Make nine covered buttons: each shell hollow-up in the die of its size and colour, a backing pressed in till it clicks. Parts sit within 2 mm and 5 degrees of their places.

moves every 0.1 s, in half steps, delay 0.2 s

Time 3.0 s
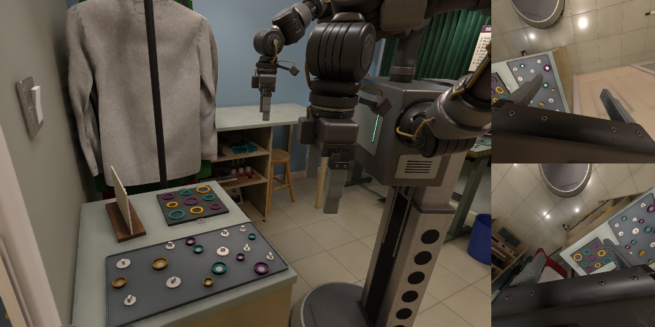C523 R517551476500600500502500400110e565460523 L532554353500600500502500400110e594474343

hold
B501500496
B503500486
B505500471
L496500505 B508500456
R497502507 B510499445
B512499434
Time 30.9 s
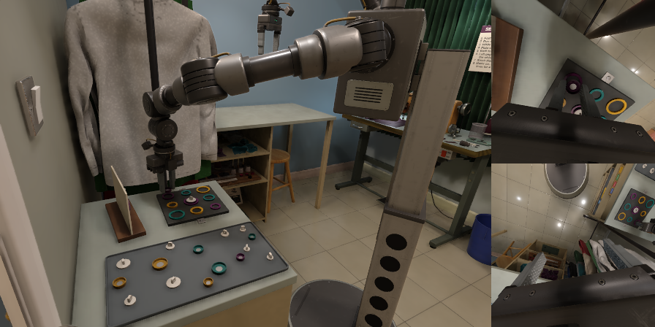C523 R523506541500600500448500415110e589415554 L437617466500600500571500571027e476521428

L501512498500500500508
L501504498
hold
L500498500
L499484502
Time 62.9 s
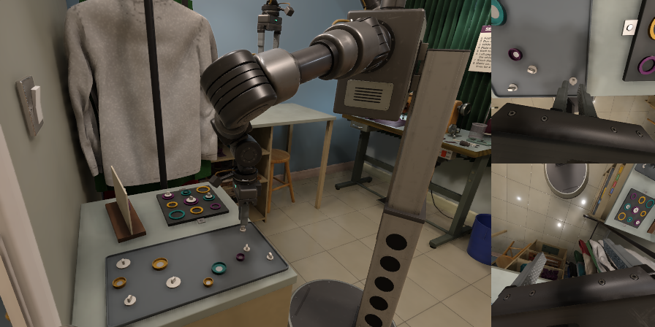C523 R523506541500600500448500415110e589415554 L502616422500600500481500598018e497516369

L499528502
L500518500
hold
hold
hold
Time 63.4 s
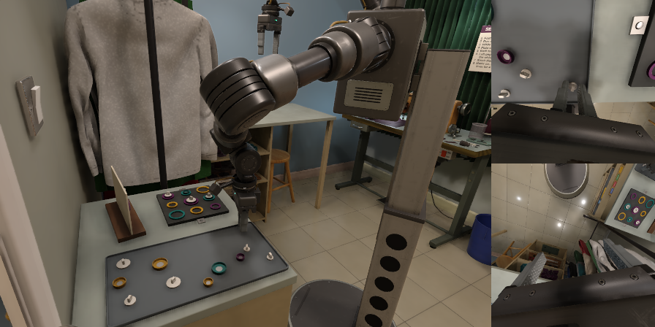C523 R522506541500600500448500415110e589415554 L501622422500600500481500598018e497519370

L500500500500500500482
L500500500
hold
hold
hold
hold
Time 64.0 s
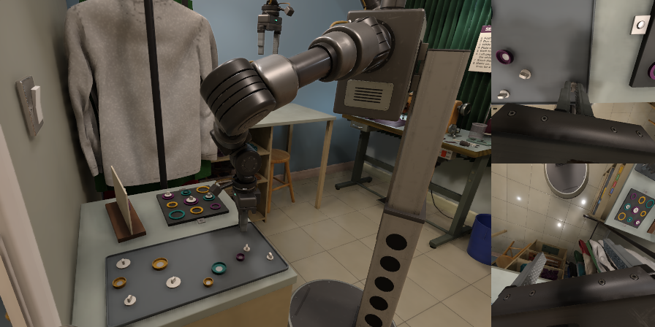C523 R522506541500600500448500415110e589415554 L501622422500600500481500598004e497519370

L500490500
L500472500
L494458509e494478498
L484452519e486476509
L467458534500500500500
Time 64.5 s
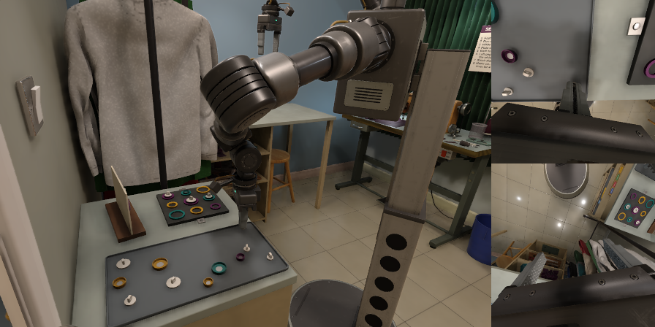C523 R522506541500600500448500415110e589415554 L501618422500600500481500598004e497517370

L450470549
L436482563
L425490574
L424496577
L424498577
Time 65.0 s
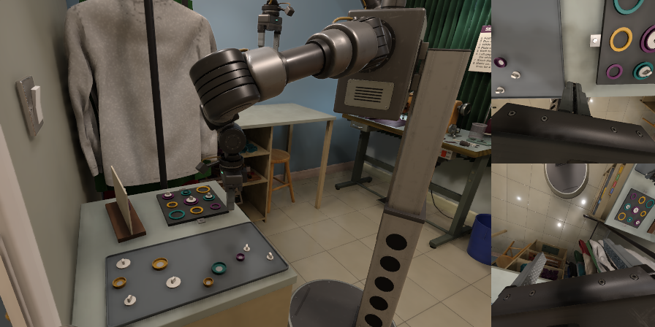C523 R523506541500600500448500415110e589415554 L488610436500600500481500598004e488516381

L425498575e463502578
L422498577
L422498577
L424500577
L427504574
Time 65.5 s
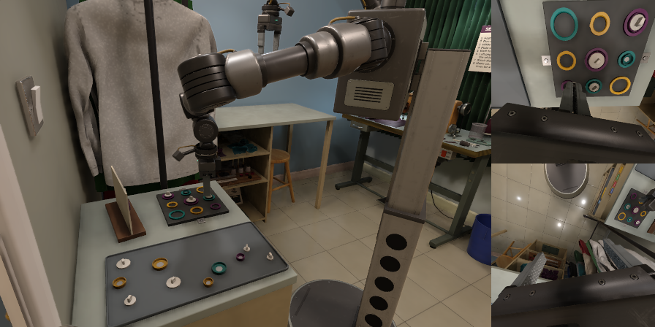C523 R523506541500600500448500415110e589415554 L470610453500600500481500598004e481517397

L432506568
L444510555
L458514541
L473514526
hold
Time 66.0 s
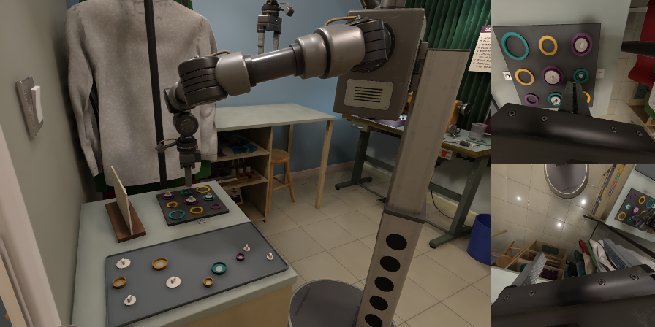C523 R522506541500600500448500415110e589415554 L452612471500600500481500598004e476519421

hold
L501500498
hold
L500508500
L500522500
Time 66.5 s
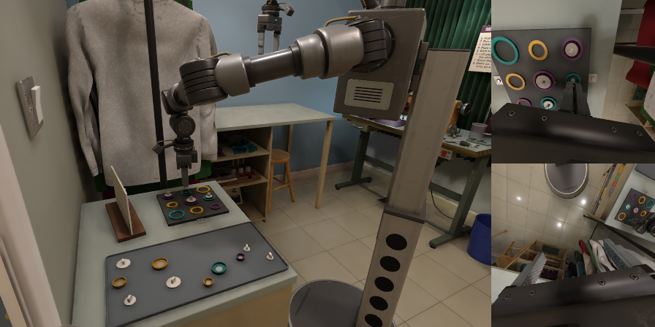C523 R523506541500600500448500415110e589415554 L451613473500600500481500598004e476520423

L501530498
L501526498
L500520500
L502520501
L502520501
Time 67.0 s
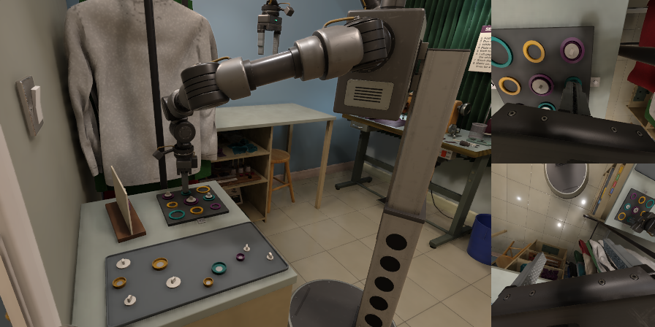C523 R522506541500600500448500415110e589415554 L451619472500600500481500598004e476522424

L502526501
L500528500
L500532500
hold
L501534498
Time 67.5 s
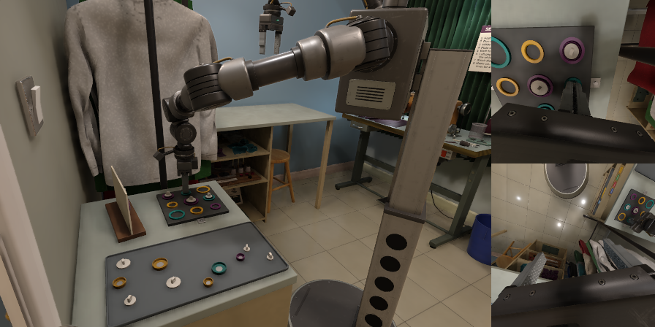C523 R524505541500600500448500415110e588415554 L451619473499600500481500598004e477523426

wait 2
L501518498
L501504498501500498510
L500502500
L501502498500500500500
L503500499
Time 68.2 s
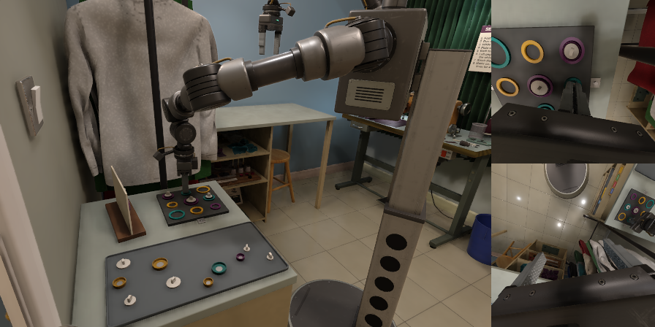C523 R523506541500600500448500415110e589415554 L451619473500600500481500598008e477523425

L503498499
L500486500
L499472497500500500535
L500468483500494500500
L500472461500488500500
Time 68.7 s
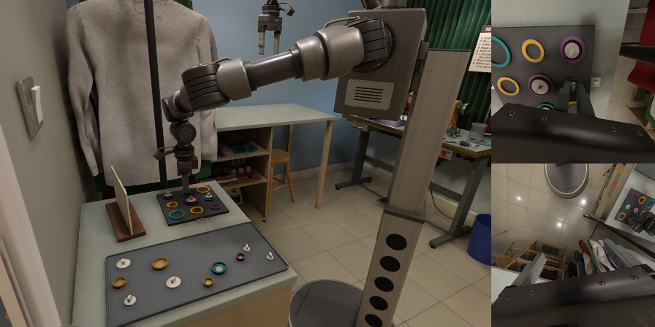C523 R523505541500600500448500415110e589415554 L451618472500600500481500598014e476523424

L503480434500482500500e503482439
L502486415500478500500e507480423
L501492399500476500500
L501498390501476498500
L501500384501476498500
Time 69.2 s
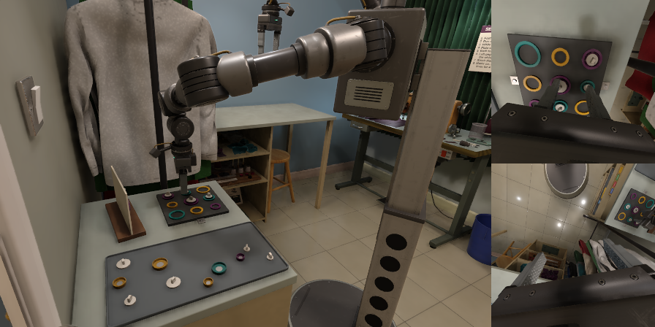C523 R523506541500600500448500415110e589415554 L451612458499600500467500594049e478517407

L503500385500478500500
L503498385500478500500
L504500383500476500500
L502500387500476500500
L501500384500476500500
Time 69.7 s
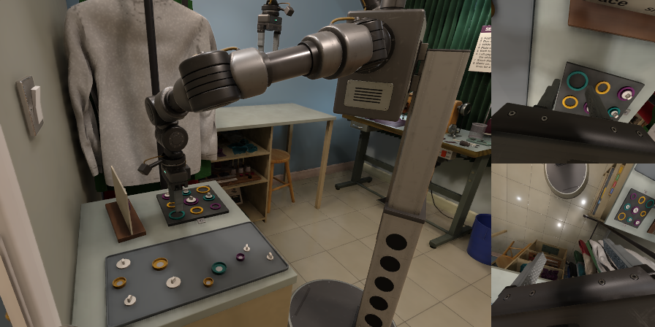C523 R523506541500600500448500415110e589415554 L451612431500600500450500587049e484515388

L500500386500476500500
L502502387500476500500
L502508393500478500500
L503512406500478500500
L501518427498480499500
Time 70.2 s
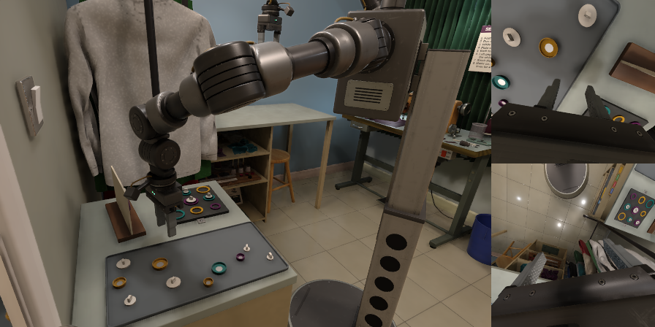C523 R523506541500600500448500415110e589415554 L451612402500600501433499574049e494511371

L500520446498484499500
L500514472
L500506489499496502500
hold
hold
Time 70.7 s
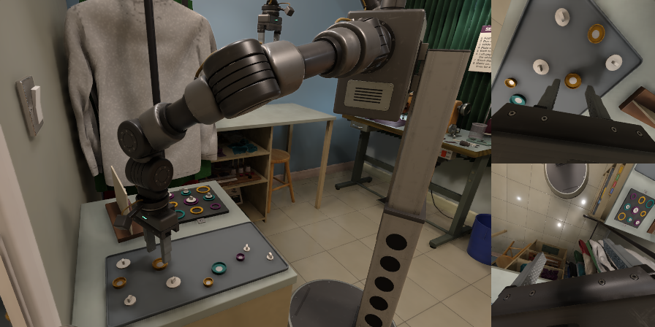C523 R522506541500600500448500415110e589415554 L452616384500600500422500563049e498511366

L502514501
L501528503
L501532503
L499524502
L500512500
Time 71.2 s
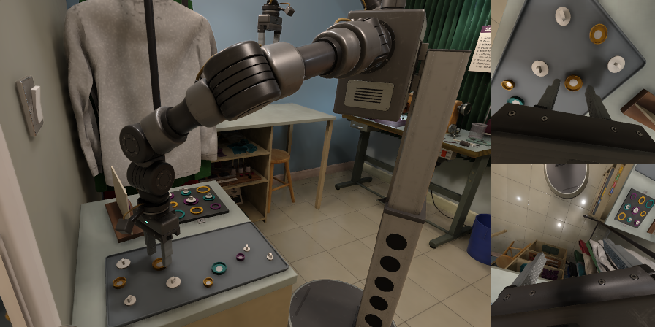C523 R523506541500600500448500415110e589415554 L452619384500600500422500563049e498513367

hold
hold
L502500501500500500482
hold
hold
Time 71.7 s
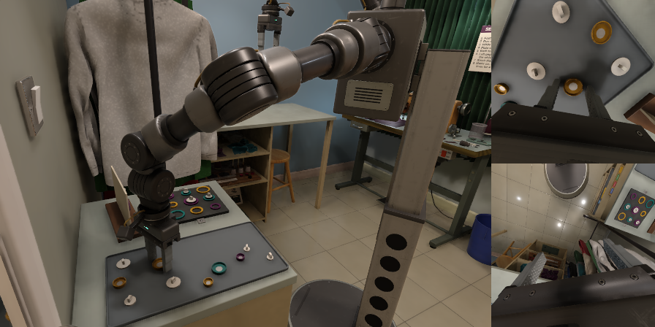C523 R523506541500600500448500415110e589415554 L452622384500600500422500563049e497514368

hold
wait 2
L500496500
L500480500
L500464504
L503454519e501472492
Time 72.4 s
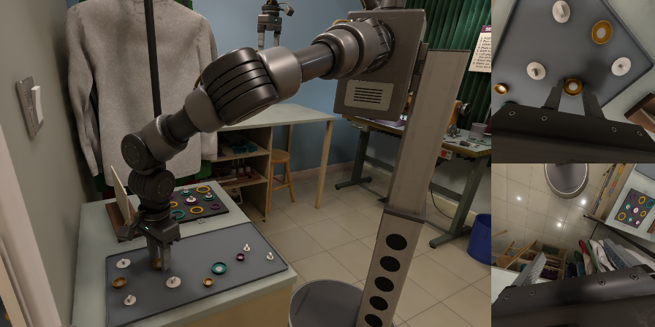C523 R523506541500600500448500415110e589415554 L452622385500600500422500563036e497514368

L507454537
L508462561
L511476580
L513486598
L514494605
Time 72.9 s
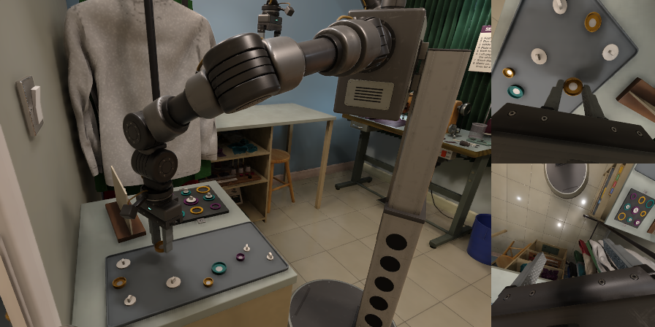C523 R523506541500600500448500415110e589415554 L453612391499600500422499563036e498509366

L516498610
L516500612
L516498612
L516500612
L516500610e464514569
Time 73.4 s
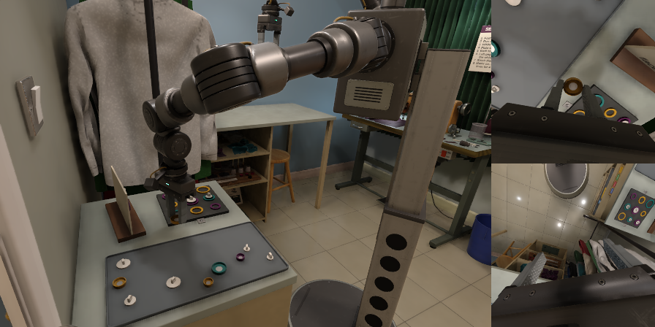C523 R523506541500600500448500415110e589415554 L456610418499600500422500563036e491513376

L516500612
L516498610
L516500610e468508586
L516500610e469500593
L515502609e475502595
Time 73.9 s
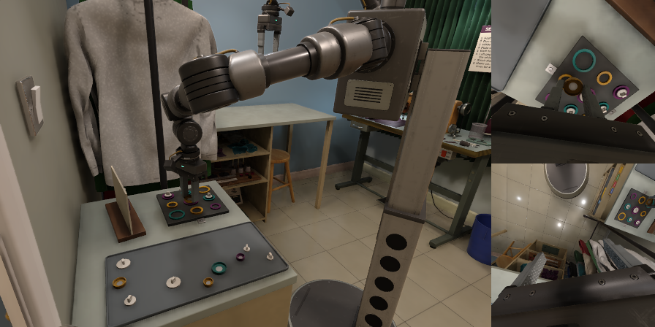C523 R523506541500600500448500415110e589415554 L460610446499600500422500563036e482517395

L515506603e482508594
L513512591e486504589
L510516571e492502570
L506518550e497506551
L505514526
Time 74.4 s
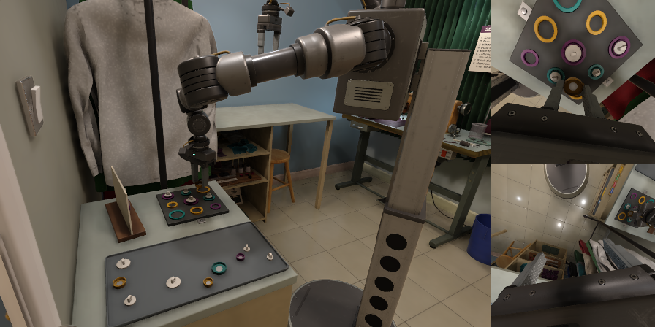C523 R523506541500600500448500415110e589415554 L464612475500600500422500563036e475518422

hold
hold
hold
hold
hold
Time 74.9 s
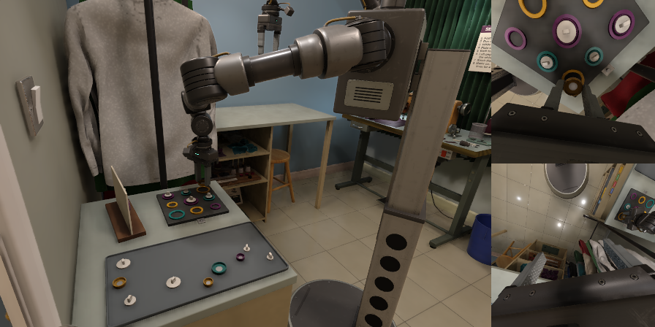C523 R523506541500600500448500415110e589415554 L465614479500600500422500563036e475519426

L500516500
L500530500
L500534500
L500522500500500500510
L502512501500500500508
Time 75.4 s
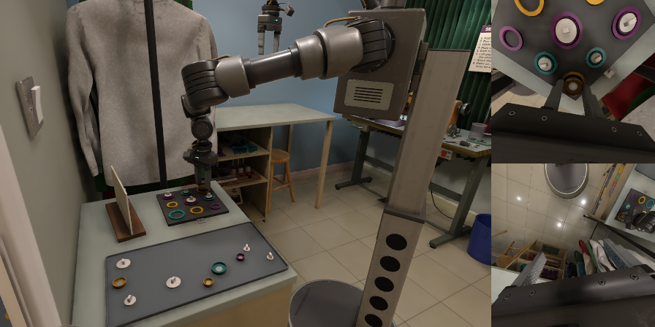C523 R523506541500600500448500415110e589415554 L465618480500600500422500563036e476521426

hold
hold
L500496500
L500484500
L499470497500498500474
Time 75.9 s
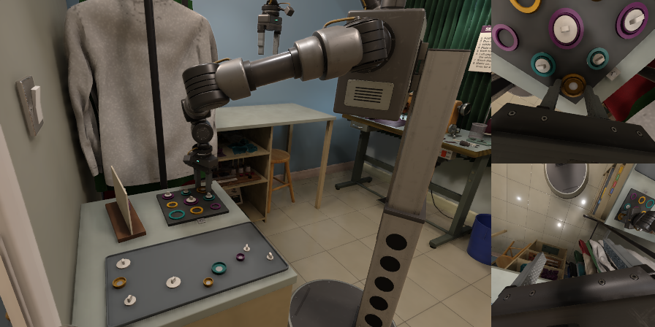C523 R523506541500600500448500415110e589415554 L465620480500600500422500563044e476523427

L494464483500492500500
L490468461500484500500
L484476438500476500500
L481484419500470500500
L479490401500466500500
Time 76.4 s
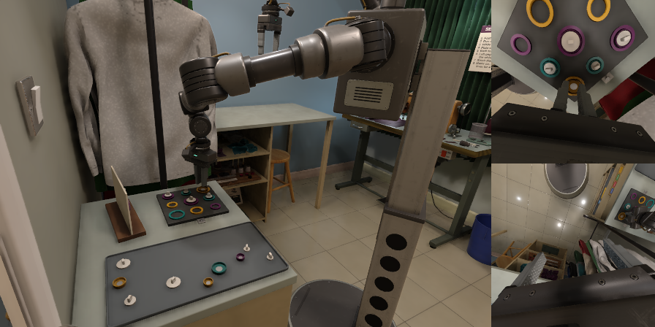C523 R523506541500600500448500415110e589415554 L463613473499600500416500554018e476519419

L481496391500466500500
L482498387500468500500e521482409
L485500386500468500500
L487498387500466500500
L487500387501466498500
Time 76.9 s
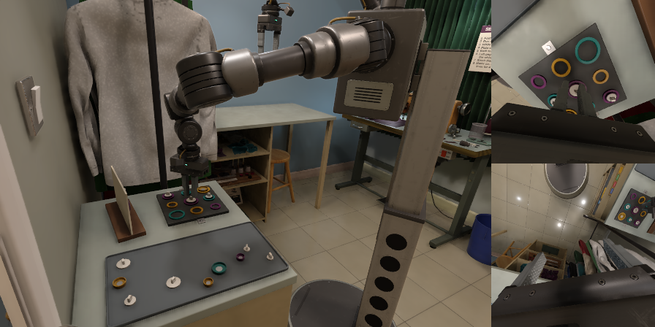C523 R523506541500600500448500415110e589415554 L458612445499600500404499527018e481515396

L485500386500468500500
L483500386500466500500
L482500387500466500500
L480500389500468500500
L475500389500468500500
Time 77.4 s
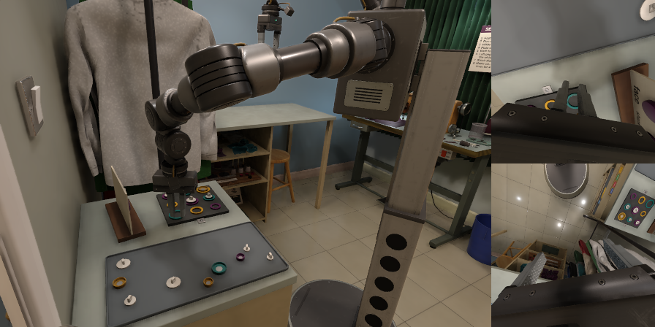C523 R523506541500600500448500415110e589415554 L454612416500600500400500497018e490512377

L468500390500466500500
L455500396500466500500
L445502407499468502500e493500508
L430506433499468502500
L420510462498468499500
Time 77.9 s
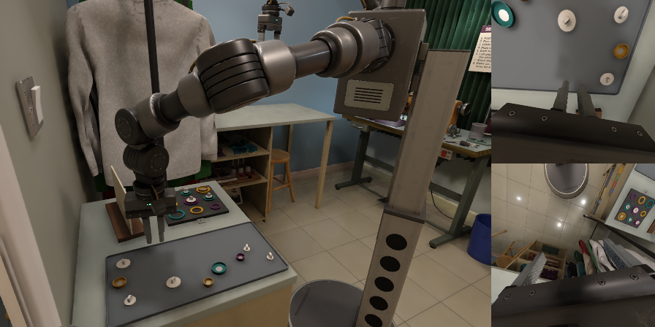C523 R523505541500600500448500415110e589415554 L444612389500600501405500468018e494511371

L430518492498472499500
L448520507497478501500
L473514509499488502500
hold
hold
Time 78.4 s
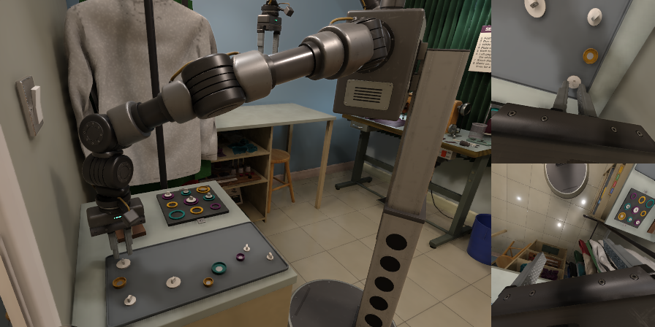C523 R522506541500600500448500415110e589415554 L429616385500600500414500449018e484518389

hold
L499516502
L499530502
L500534504
L502524501
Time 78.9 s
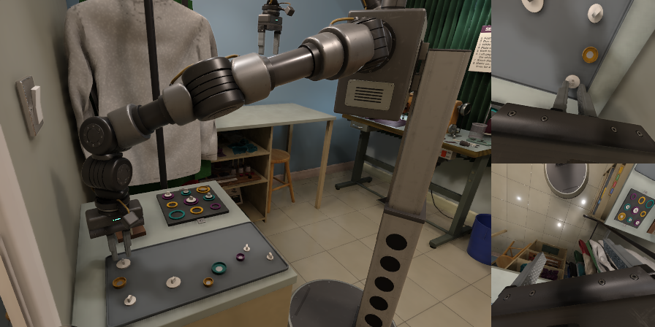C523 R523505541500600500448500415110e589415554 L430618385500600501414500449018e484519389

L502512501
hold
hold
L500500500500500500482
hold
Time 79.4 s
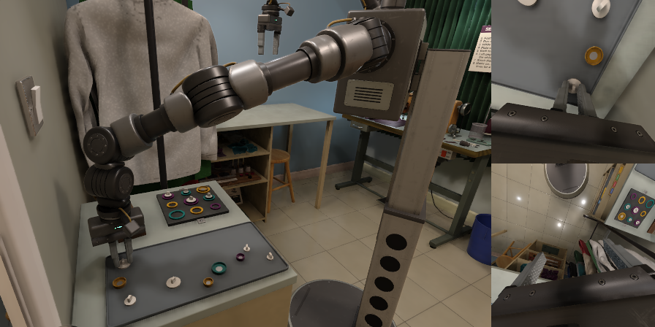C523 R523506541500600500448500415110e589415554 L430622385500600500414500449018e484523393

hold
hold
L500496500
L500474500
L503452503
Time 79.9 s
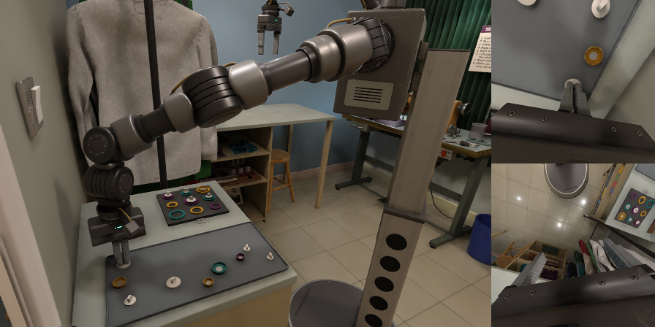C523 R523506541500600500448500415110e589415554 L430622385500600500414500449004e484523393

L513434516
L526428532500502500500
L537426553500504500500
L547430572501506498500
L550454591501506498500e508472480
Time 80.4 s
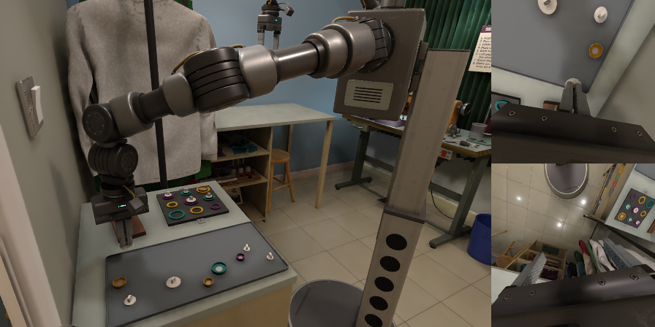C523 R523506541500600500448500415110e589415554 L434606391499600500414499450004e488511379

L551480604501504498500
L548496612501504498500
L544500612501506498500
L542500611501506498500
L539500612500506500500
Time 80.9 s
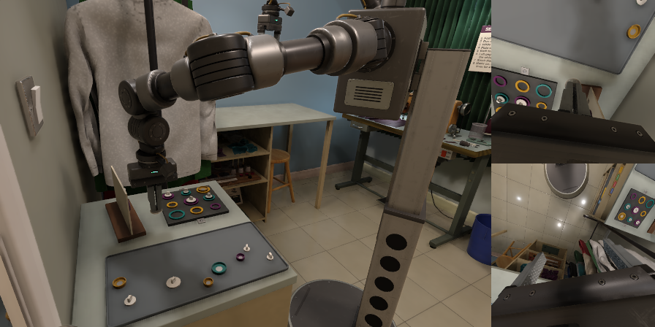C523 R523506541500600500448500415110e588415554 L445600414499600500412499453004e489508377

L536500615500506500500e467502560
L534500615501506498500e463492571
L530500613501504498500e462484580
L531500616500504500500e465492587
L530502613500506500500e471496590
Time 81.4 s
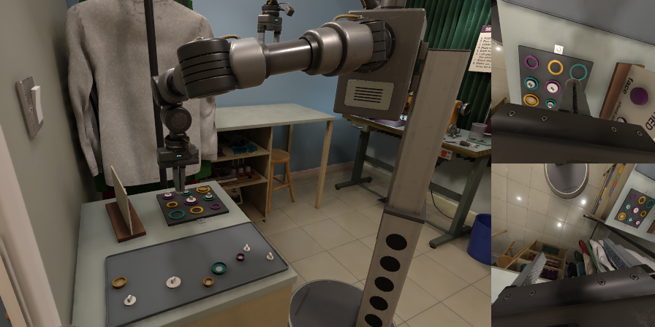C523 R523506541500600500448500415110e589415554 L455600445500600500409500458004e480509395

L531506611500506500500e476498594
L530522602500506500500e482512594
L530540592500506500500e491524582
L525558572
L518562552502502501500
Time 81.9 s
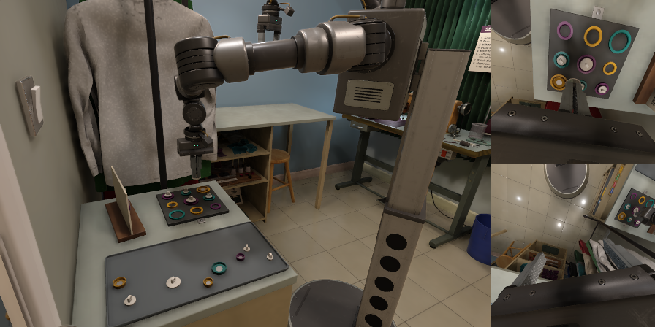C523 R523506541500600500448500415110e589415554 L462603470500600499407500462004e475509415

L509544525502502501500
hold
hold
L501498498
hold
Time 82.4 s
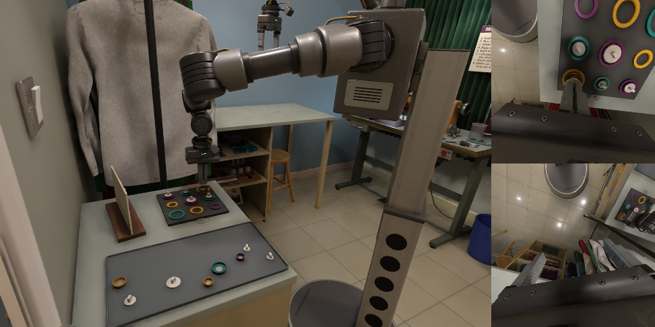C523 R522506541500600500448500415110e589415554 L465613480500600500407500464004e475517426

hold
L500514500
L500528500
L501530498
L498522499
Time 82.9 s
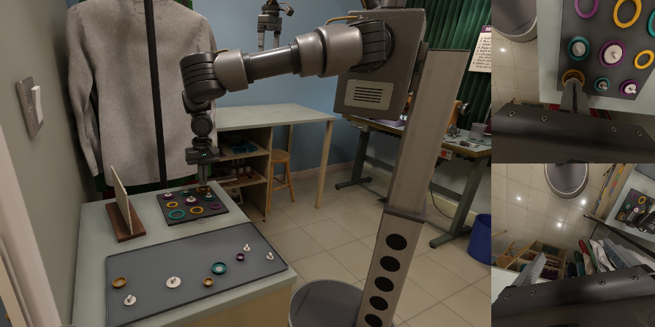C523 R523506541500600500448500415110e589415554 L465616480500600500407500464004e475518427

L500518500
L502520501
L502522501
L503528499
L503530499
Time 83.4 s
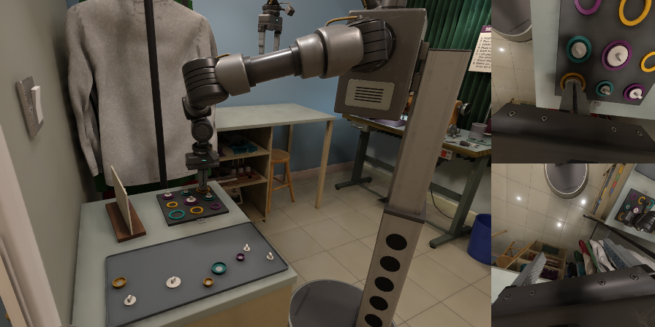C523 R523505541500600500448500415110e589415554 L465619480499600500407499464004e476520428

L503532499
L502532501
hold
hold
hold
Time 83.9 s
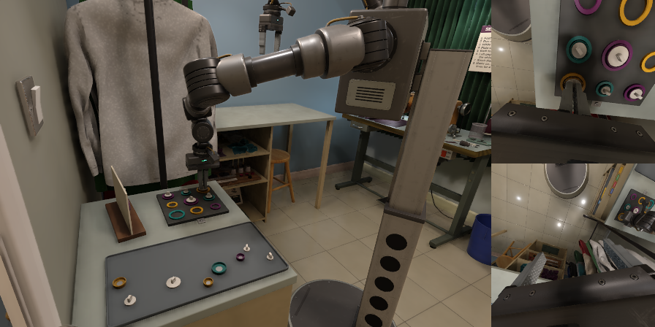C523 R524505541500600500448500415110e588415554 L465619480499600500407499464004e476521428

L503516499
L503504499499500497510
L502500501
hold
L502500501
hold
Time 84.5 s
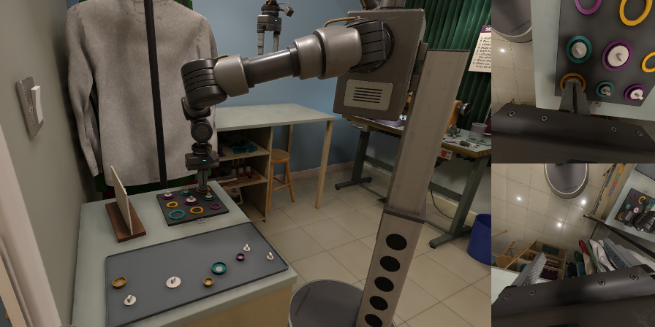C523 R522506541500600500448500415110e589415554 L465619480500600500407500464004e476521427

hold
hold
hold
L500498500
L500486500
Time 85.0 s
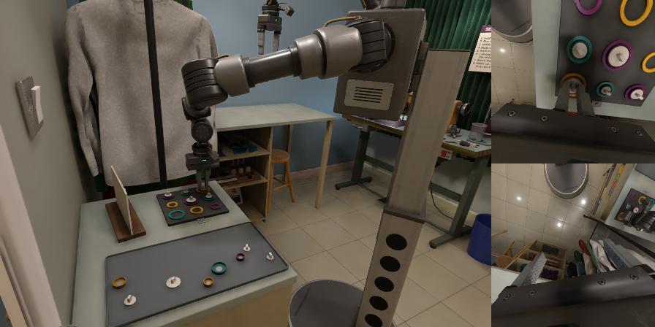C523 R522506541500600500448500415110e589415554 L465619480500600500407500464014e476521428

L501472496500500500520
L507468483
L514474465500502500500
L522480444e501478438
L529486428500502500500
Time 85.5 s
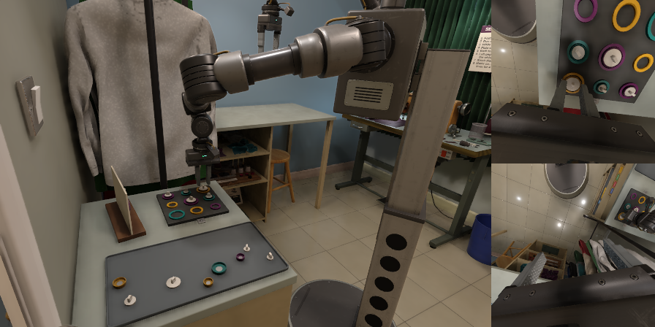C523 R523506541500600500448500415110e589415554 L466614477500600500407500464032e475518425

L536492411500502500500
L541496402
L543500399500502500500
L543500399
L541500398501502498500
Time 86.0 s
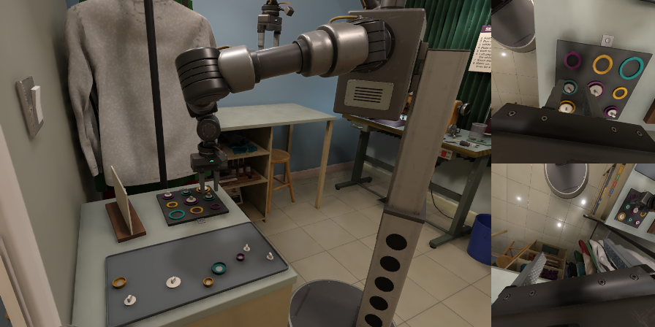C523 R523506541500600500448500415110e589415554 L474612457499600500406499465034e477515405

L542500400501502498500
L542502400498502499500
L542500400498502499500
L541500398500502500500
L541500398500502500500
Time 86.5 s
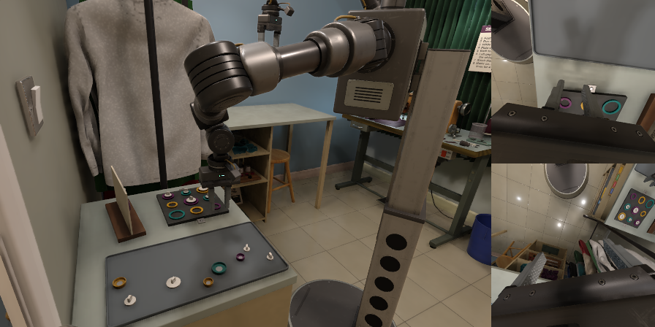C523 R523506541500600500448500415110e589415554 L485612431500600500406500467034e488512380

L542502400500502500500
L542502400500502500500
L537506407500502500500
L533512418500502500500
L525518437500502500500
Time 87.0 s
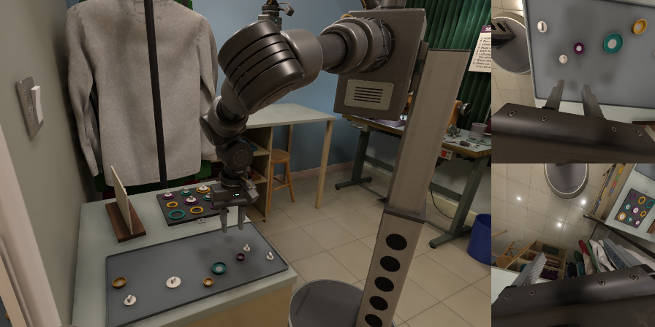C523 R523506541500600500448500415110e589415554 L495612405499600500405500469034e505506359

L519520454
L510514476
hold
hold
hold
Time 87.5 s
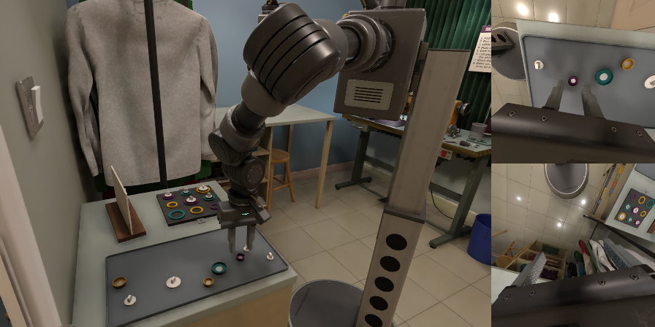C523 R523506541500600500448500415110e589415554 L500616392500600500405500470034e514502351

L502514501
L502530501
L500532500
L498524499
L500512500
hold
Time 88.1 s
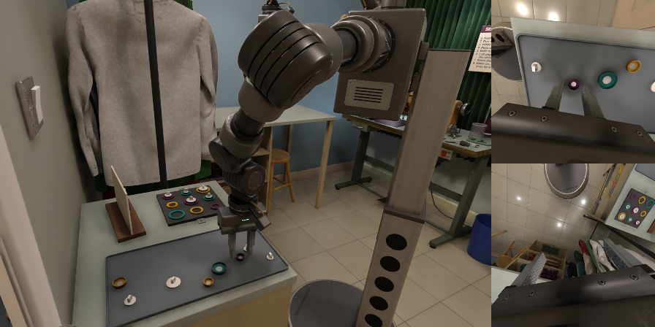C523 R523506541500600500448500415110e589415554 L500621392500600500405500470034e512504353

hold
L502498501500502500483
L500500500
L500500500500500500500
hold
